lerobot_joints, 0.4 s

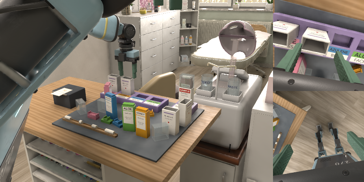R joints 154 -2 -83 55 -57 115 -112, 431 33 506, 0 0 -100, 0 -100 0, 110. L joints -29 113 21 51 122 -74 18, 435 724 140, 1 1 -100, 73 -68 0, 66. Torso joints 436. Base. Camera 288 -479 534, 14 92 -37, 99 -17 -4
{"right_j1.pos": 153.7, "right_j2.pos": -2.3, "right_j3.pos": -82.9, "right_j4.pos": 55.2, "right_j5.pos": -57.0, "right_j6.pos": 115.1, "right_j7.pos": -112.3, "right_grip.pos": 100, "left_j1.pos": -29.4, "left_j2.pos": 113.1, "left_j3.pos": 21.4, "left_j4.pos": 51.0, "left_j5.pos": 122.2, "left_j6.pos": -73.8, "left_j7.pos": 18.0, "left_grip.pos": 60, "t1.pos": 436.4, "forward.pos": 0.0, "left.pos": 0.0, "turn_left.pos": 0.0}

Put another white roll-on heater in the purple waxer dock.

{"right_j1.pos": 153.7, "right_j2.pos": -2.3, "right_j3.pos": -83.0, "right_j4.pos": 55.2, "right_j5.pos": -57.0, "right_j6.pos": 115.1, "right_j7.pos": -112.3, "right_grip.pos": 100, "left_j1.pos": -21.7, "left_j2.pos": 114.3, "left_j3.pos": 18.9, "left_j4.pos": 69.0, "left_j5.pos": 117.2, "left_j6.pos": -70.7, "left_j7.pos": 34.5, "left_grip.pos": 65, "t1.pos": 436.4, "forward.pos": 0.1, "left.pos": -0.3, "turn_left.pos": 0.0}
